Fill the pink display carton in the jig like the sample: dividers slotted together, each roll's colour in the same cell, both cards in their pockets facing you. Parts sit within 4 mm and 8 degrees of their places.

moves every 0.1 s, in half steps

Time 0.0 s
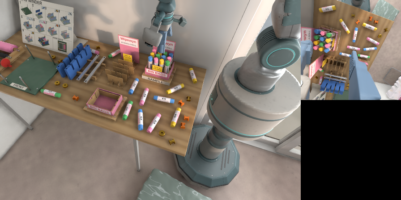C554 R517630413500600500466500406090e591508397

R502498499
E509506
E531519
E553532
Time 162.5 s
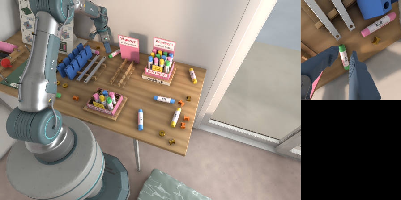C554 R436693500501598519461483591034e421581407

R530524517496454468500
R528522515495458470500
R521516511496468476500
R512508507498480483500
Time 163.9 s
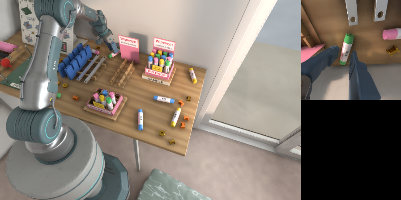C554 R442701503518597518429500571034e419588412

R501528496
R501528496501498501500
R501524496
R503514497
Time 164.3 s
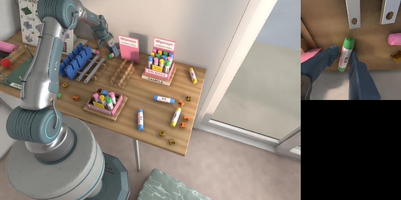C554 R443708503518597518428500570034e420590413

R503506497
hold
hold
R500496497500500500486
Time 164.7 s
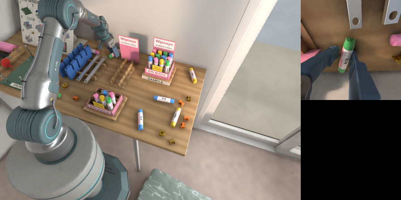C554 R443708503518597519428500570034e420591414

hold
hold
hold
hold
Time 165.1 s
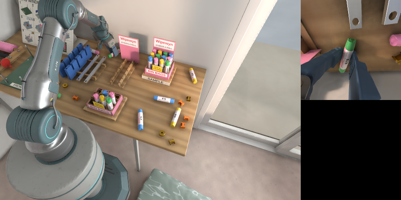C554 R443708503518597518428500570022e420591413

hold
R500486500
R500472500
R500444497
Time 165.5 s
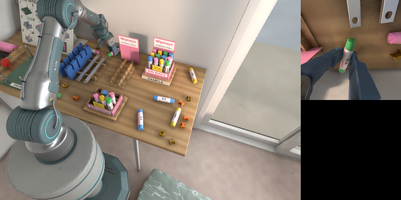C554 R443705503518597518428500570022e420590413

R500422497
R500400497
R501390499
R503382494500504500500
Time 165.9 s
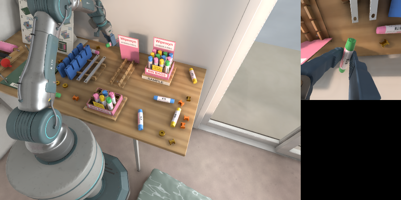C554 R443684503518597519428500570022e419581407

R507382487500506500500
R511380477500512500500
R517384466500518500500
R525402450499526499500
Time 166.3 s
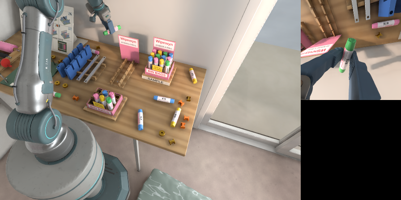C554 R446659498520597517436499577022e418570398

R533426431497536500500
R542458414499546502500
R549488401500554500500
R552518396498556499500
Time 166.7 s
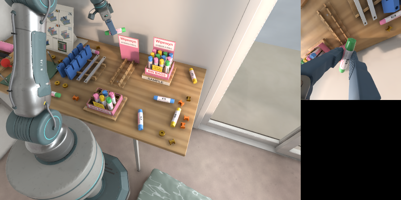C554 R455653479524597509466499594022e420561386

R550540400498554499500
R546558401498552499500
R546568403498552500500
R544570404498550500500
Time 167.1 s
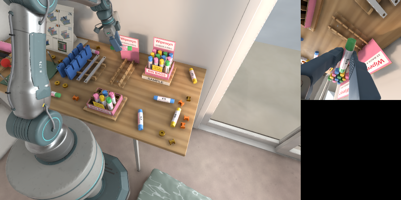C554 R465666459525597499505500600022e423557380

R544572404498550500500
R542570404500550500500
R542570405500550498500
R542570405498550499500
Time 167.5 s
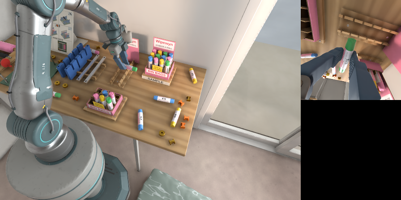C554 R474681439523597490540500591022e429557379

R542572409498550501500
R539576416500546500500
R532576426499540498500
R522570446499528498500
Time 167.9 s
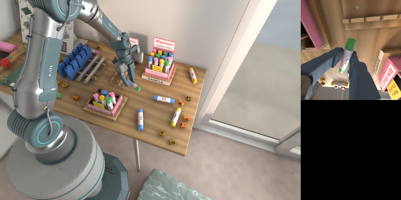C554 R482698422518597483567500574022e438562381

R512560468499516498500
R503540483500508500500
R500520494500502500500
R499506499
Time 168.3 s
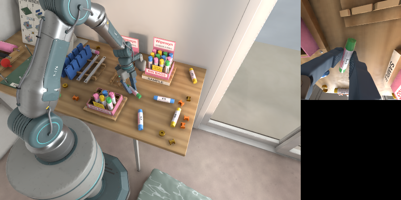C554 R483706419517597482571501570022e443566384

hold
hold
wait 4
R497496500
hold
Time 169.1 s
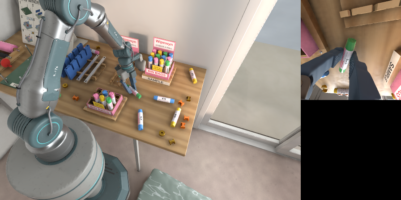C554 R483706420517597482571501571022e443566384

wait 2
R499500499
R499504499
R499508499
R499508499
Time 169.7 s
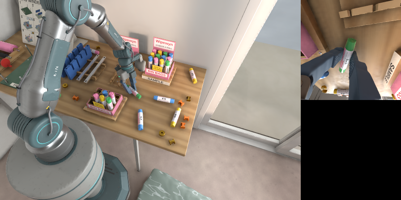C554 R483707420517597482571501571022e443567385

R499508499
R499508499
R499506499
R499496499
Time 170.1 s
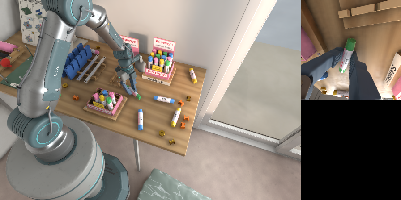C554 R483709420517597482571501571022e443568386

R500496500
hold
R499498499
hold
hold
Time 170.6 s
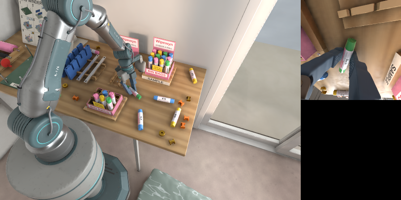C554 R483708420517597482571501571022e443568386

R499498499500500500512
hold
hold
hold
hold
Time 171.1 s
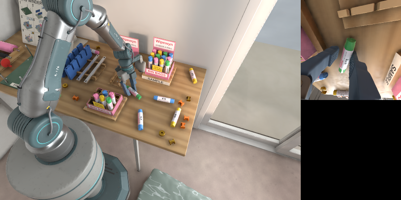C554 R483709420517597481571501571034e443568386

hold
R500490500
R501482501
R501466501501500501500
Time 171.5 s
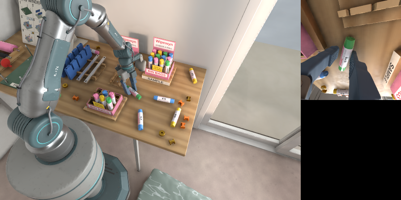C554 R483706420517597482571501571034e443567385

R501456499500500506500
R503456494503502514500
R504468490504502524500
R507482487508502531500
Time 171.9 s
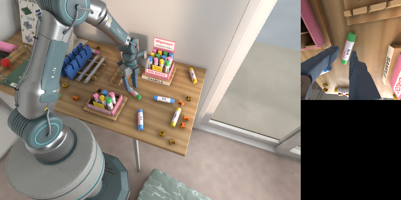C554 R484699419505599484571508570034e444563379

R507494487513502538500
R507498487520502543500
R506496489527502541500
R507494490533504538500
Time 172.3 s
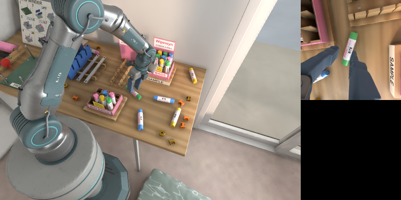C554 R486698417475597499568518571034e454565373

R506494491537504537500
R507494493542506532500
R508492494545508529500
R508492494547510525500
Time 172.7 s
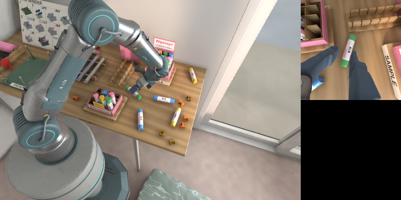C554 R488697415455584529568511572034e465568365

R510494495547512519500
R507496495536510511500
R503496497524506506500
R500496500
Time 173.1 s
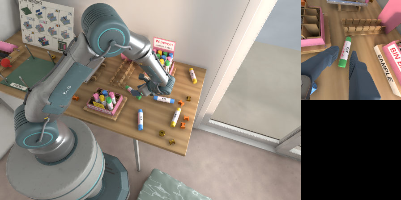C554 R490697415451571551572500570034e473572359

R499498499504502501500
hold
hold
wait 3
R497506500500498500500
